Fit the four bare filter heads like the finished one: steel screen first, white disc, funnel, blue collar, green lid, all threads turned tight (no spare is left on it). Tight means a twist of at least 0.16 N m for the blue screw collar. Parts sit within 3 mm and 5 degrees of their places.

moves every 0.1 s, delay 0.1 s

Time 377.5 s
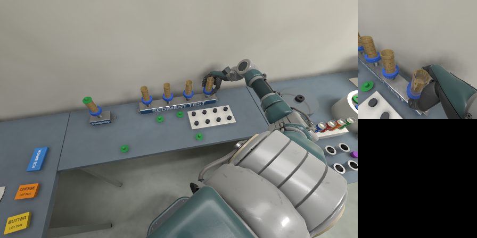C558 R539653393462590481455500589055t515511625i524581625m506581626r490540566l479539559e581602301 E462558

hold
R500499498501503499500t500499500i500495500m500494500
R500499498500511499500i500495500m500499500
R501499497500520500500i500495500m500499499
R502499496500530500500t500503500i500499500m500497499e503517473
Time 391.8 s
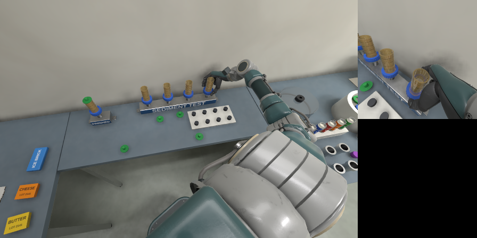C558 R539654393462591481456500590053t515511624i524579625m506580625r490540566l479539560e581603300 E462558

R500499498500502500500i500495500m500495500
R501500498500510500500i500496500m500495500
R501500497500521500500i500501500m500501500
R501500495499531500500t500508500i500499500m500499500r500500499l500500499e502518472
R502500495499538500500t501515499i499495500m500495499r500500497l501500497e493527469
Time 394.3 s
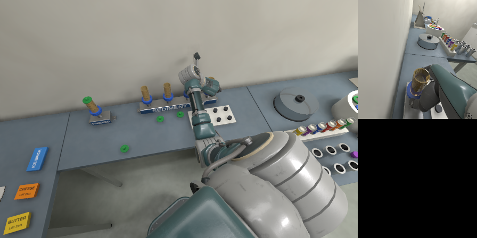C558 R540653393506590543599500487048t512512624i525575626m507577626r490542556l478542550e527629294 E462558

R504500499500463500500t499498500i500502500m500502500e544509475
R504500500500451500500t499498500i500502500m500503500e561504472
R504498501501445500500t499497500i500504500m500503500e570496474
R503497501502445500500i500503500e571485483
R501497501502454500500t501500500i500504500m500502500r500499502l500499501
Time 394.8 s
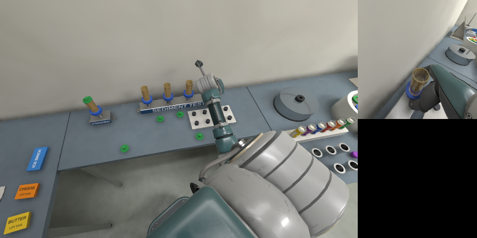C558 R540654393475591534580500560056t512509624i525579626m507581626r490542556l478542550e556628282 E462558

R500497501501464500500t502502500i499503500r500497503l501498505
R500498501501477500500t502503500r500499506l500499504
R500497501501487500500t502502500l501498504
R499498500501494501500m499500500r500499503l501499504
Rt501501500r500500502l501499504
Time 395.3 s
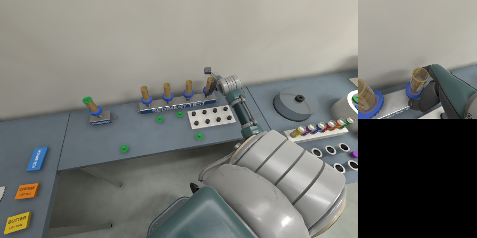C558 R540654393463591519544499590056t514511624i524582626m507582626r490540562l479539556e570622282 E462558

Rr500500502
R500499499500500500500r500500502
Rt501503500i500497500m500497500r500500503l500500501
Rt501505500i500495500m500495500
R500500498500501500500t501500500i500495500m500495500
Ri500495500m500494500
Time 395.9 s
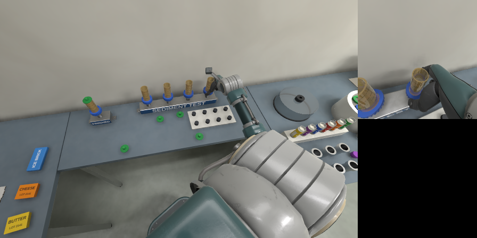C558 R540654393462590519543500590051t515512624i524578626m506578626r490540566l479539559e570622282 E462558

R500499499500502500500i500495500m500494500
R500499499500508500500t500504500i500498500m500498499
R499500497499517500500t500512499i500497499m500497498r500501498l500501499
R498500496499531500500t501519498i499494499m500494498r500500497l501500497e461519500
R498500496499543499500t502519498i499492499m500492498r500500497l501500497e445521505
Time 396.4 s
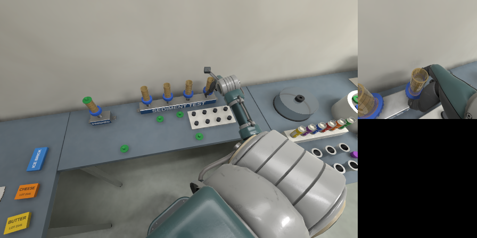C558 R540654393465591525559500581048t513513624i524576625m506576625r490540565l479539559e561627281 E462558

R497500497500549499500t505518498i498490499m500490498r500500497l501500497e436516513
R497500499500548500500t509518498i498490498r500500497
R496501500500541500500t514517499i498490498r500500497l500500498
R496501503500532499500t518517499r500500497l500500498
R496501505500521499500t521516499i499491498m499495498r500500497l500500498
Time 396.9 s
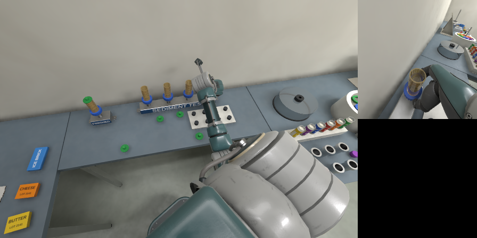C557 R540653392492591541599501517040t502518622i524574625m507571625r491540561l479539555e534631290 E462558

R497502505501513499500t514514499i499492498r500501497l500501498
R498502505501507500500
hold
Rr499501499l500501499
hold
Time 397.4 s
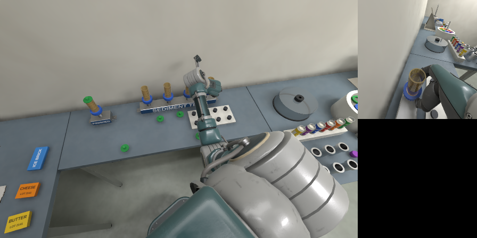C557 R540653392499591542600500501037t499521621i524574625m505571624r490541557l479541552e530630292 E462558

Rt512509501i499494499m500497499
R498502506501500499500t504503501i500498500m500499500r501500500
R498502506501499499500t500499500i500501500m500501500l500499501
Rt501498500i500501500m500501500
R499502505501498500500t503498501i500502500m500502500
R500501503501488500500t503498501i500502500m500501500
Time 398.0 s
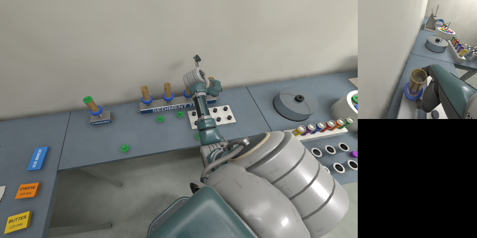C558 R540654393499591542600500502041t495518620i524576625m505574624r491541557l478540552e530630292 E462558

R501500501501475500500t507495502i500505500m501505500r500499502l501500501e532504485
R503499501501459500500t513494503i500505500m501507501r499499502l500500503
R504499501501448500500t516494503m502508501r499499505
R503498500501451500500t518496502l500499502e565488484
R502497500501462500500t516498501i499501500m500501500l500500502
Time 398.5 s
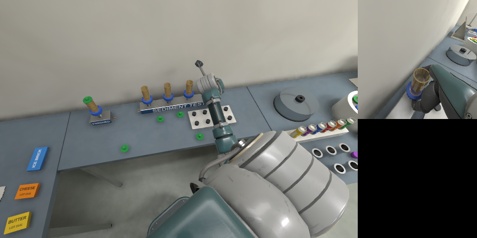C558 R540654393475591533580500560058t510510624i524581625m506583625r490540561l478540555e555629282 E462558

R500497500501475500500t505501500m500499500r500500502
R500498500501486500500t497502500r500500502l500500502
R499499499501493500500m500499500r500500502
Rt497502500r500500502l501500502
Rr500500502
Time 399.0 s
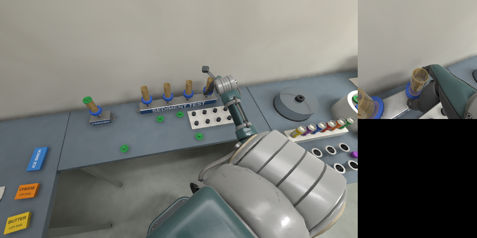C558 R540654393465591524556499583057t516510624i523582625m507583625r490540564l478540558e564625281 E462558

hold
Rt499503500i500497500m500497500l500499501
R500500498500501500500t499505500i500495500m500495500
Rm500495500
R501499499500501500500t500499500i500495500m500495500
R501499499500502500500i501500500m500495500
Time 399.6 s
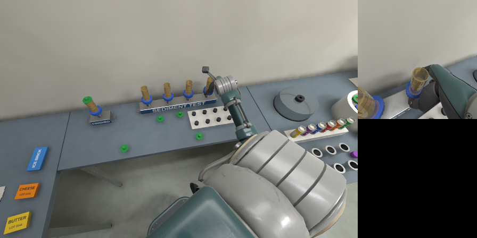C558 R540654393466591524557500582050t515513624i523578625m506578626r490540566l478539560e564625281 E462558

R500499499500509500500t500505500i500499500m500499500
R499499498500518500500t500514499i500497500m500498499r500501498l501501498
R498499497499532500500t501521497i499492499m500495498r500500497e458514506
R497500497499542500500m499493498r500500497l501500497
R497500499500541500500t505519497i499491498m499491498r500500497l500500498
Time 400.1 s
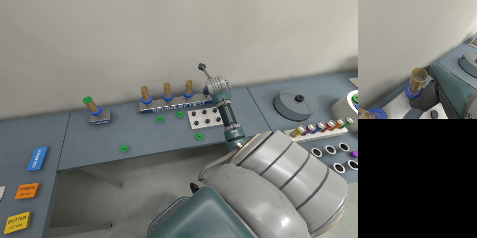C558 R540654393478591535585501552045t509515624i524576625m507576625r490540563l479540557e548630283 E462558

R498500500500533500500t510518498r500500497l500500498
R498501501500522500500t516517498i498490498r500500497l500500498
R498501503501513499500t518517498m500494498r500500497l501501498
R499501503501507499500t520517499l501501498
Rr500501497l500501498
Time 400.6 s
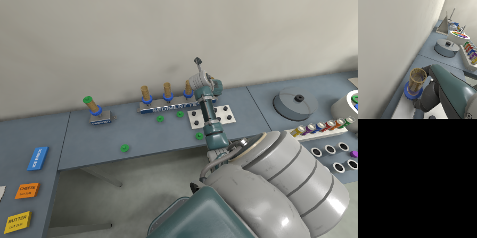C557 R540653393491591541598500520041t504517623i524575625m506573625r490540559l479540554e535631288 E462558

hold
Rl500500498
Rt513513499i498493499m500496499l500500499
Rt505504501i499498500m500499500
R499501505501503500500t500499500i500501500m500501500r500500501l500500501
R499501504t501498500m500501500e500498505
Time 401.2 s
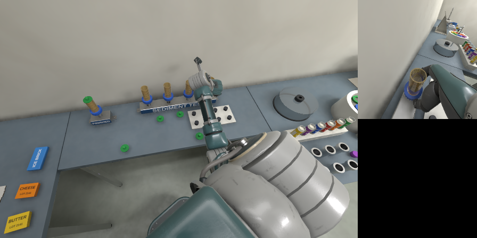C558 R540653393492591541598501519043t501516622i524575625m506573625r490541557l478541552e535631289 E462558

Ri500502500m500502500
R499499501t504499501i500503500m500502500
R499498499t505496501i500506500m500507500r500500501l500500501
R500495495t510493502i500508500m500511500r500500502l500500503
R502493490t512494501r499501504l500500503
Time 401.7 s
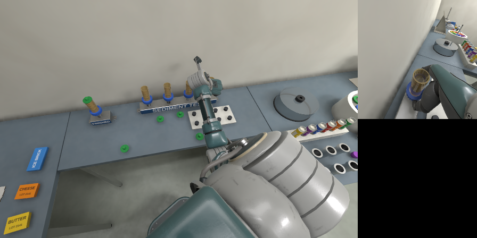C558 R540653392492591542599500517057t506510623i524582625m506581625r491541559l478541554e535631288 E462558

R503487483t508498501i500504500m500504500r499500504l500500503
R503483477r500500504
R501485469498497499500r500500502l500500502
R497491464495494497500r500500502
R492499459493490496500r500500502e514505474
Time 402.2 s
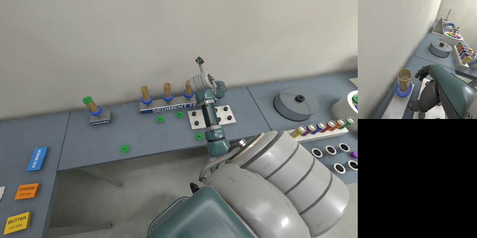C558 R541647380492592539598499521063t514507624i524585625m506586625r490541564l478541558e538633279 E462558

R488505458491488496500t501501500l501499501e515504472
R487509458490487495500r500499501e517502474
R486510460490487495500e523499478
R486512460490486495500l500499501e527497480
R485514461489486495500e521496480
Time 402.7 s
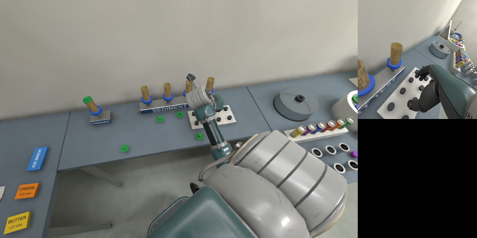C558 R534651358494598521590497544062t515508624i524585625m506586625r490540566l479540559e549634266 E462558

R485516460489487495500e514497479
R484516461490487496500e511498478
R485517463491488496500e509498479
R486518467492490497500e507497481
R490517476495494498500e506497486
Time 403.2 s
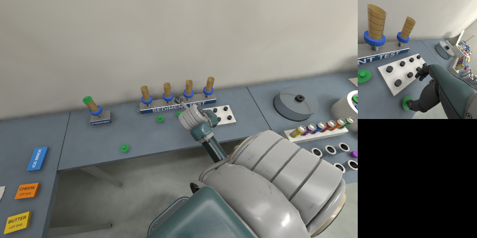C558 R526661338499600502578499563062t515508624i524585625m506586625r490540566l478539559e554633255 E462558

R494513485497497499500e509497494
R497507493e507498500
R499503498
hold
hold
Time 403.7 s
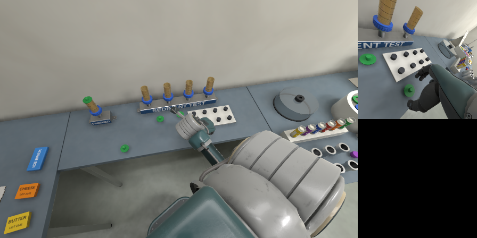C558 R525664334500600500576500565062t515508624i524585625m506586625r490540566l478539559e556632254 E462558

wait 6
R500505499t500505500i500494500m500495500
R500510500
R499513500t500505500i500495500m500495500
R499512500t500504500i500495500m500495500
R500509499t500504500i500495500
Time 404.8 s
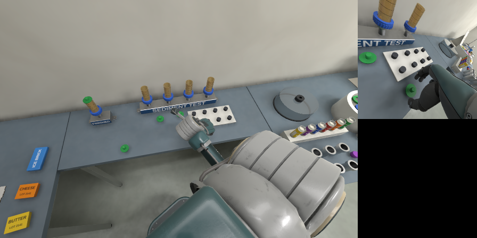C558 R524669334500600499576500565052t515513624i524579625m506580625r490540566l478539559e556632253 E462558

R500506499t500504500i500495500m500496500
Rt500504500i500495500m500496500
Rt500504500i500495500m500496500
Rt500504500i500495500m500496500
Rt500504500i500495500m500496500
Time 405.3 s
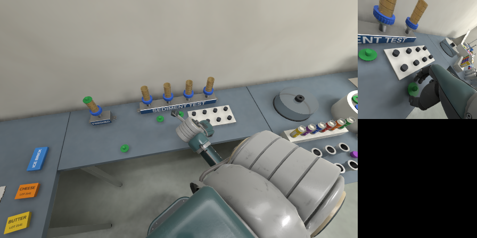C558 R525671334500600500576500565038t515519624i524571625m506573625r490540566l478539559e556632252 E462558

Rt500504500i500495500m500496500
Rt500504500i500495500m500496500
Rt500504500i500495500m500496500
Rt500504500i500495500m501496500
Rt499505500i500495500m501496500
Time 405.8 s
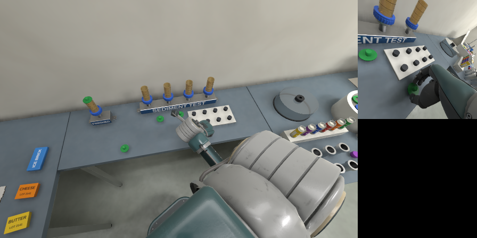C558 R525671334500600500576500565025t516525624i524563625m506567625r490540566l478539559e556632252 E462558

Rt499505500i500495500m500496500
Rt500505500i500495500m500496500
Rt500505500i500495500m500496500
Rt500505500i500495500m500496500
Rt500505500i500495500m500496500
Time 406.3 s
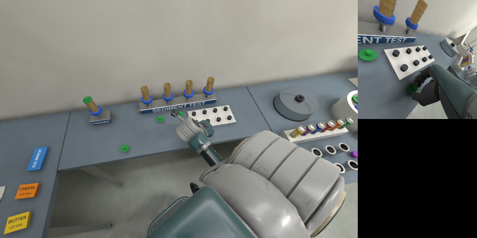C558 R525671334500600500576500565011t515532625i524556626m507561625r490540566l478539559e556632252 E462558

Rt500501500i499495500m500496501
R499499500i499500499m500496500
R499495500t501507498i499497498m500499499
R500488500t501514496i499495498m500498498r500501498l501501498
R501475503500499500500t502518494i498493497m499496497r500500497
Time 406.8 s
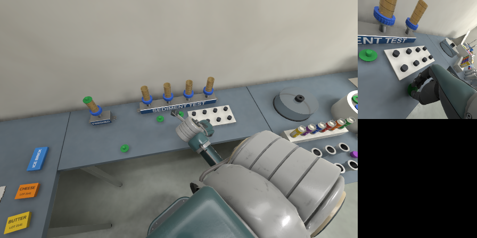C558 R524669335500600500576500565007t515534625i524553625m507558625r490540566l478539559e556632253 E462558

R502465508500497500500t501515495i498492497m499494497r500500497l501501497e506499517
R504459517500493500500i498492497m499492496r500500497e509497527
R507457527500490500500t502512496r500500497l500500498e510496534
R508459534500487500500r500500497l500500498e511493538
R509462538500486500500t501508498i499497499m500494498r500500497l500500498e513490540
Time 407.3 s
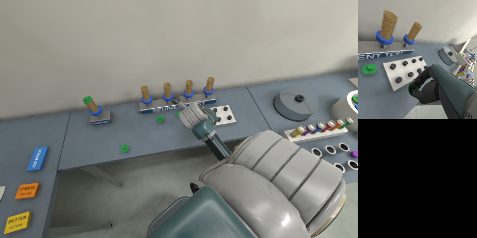C558 R527650344500600500569501573003t515537624i524551625m505559625r490540561l479540555e560630267 E462558

R509465541501485500500r500501497l500501498
R510468542501484500500l500501498
R510470543501483500500t501509497r500501498l500501498
R511471544501483500500
R511473545501483500500
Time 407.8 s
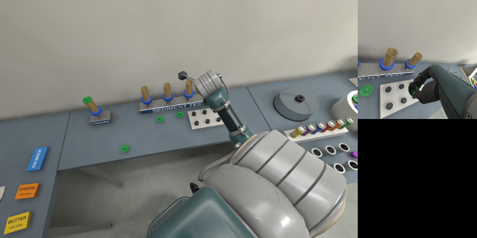C558 R532634366500600499545501589003t515537624i524551625m506559625r490541557l478541552e566622286 E462558

R511476546501483500500t501511496i498495498m500493496r500501499l500500499
R511479544501485500500t501512496m500492496
R510483540501487500500t501513496i498494498r499501499
R507491530501491500500r499501499
R504498520501495500500
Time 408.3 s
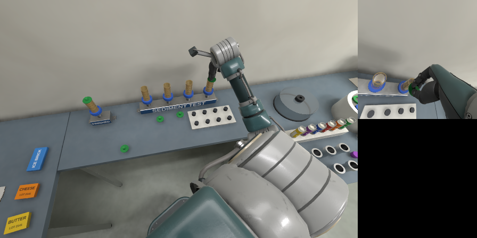C558 R538623389500600500519500598003t514537624i524551625m506559625r490542556l478541551e569612301 E462558

R502501509
hold
hold
hold
hold
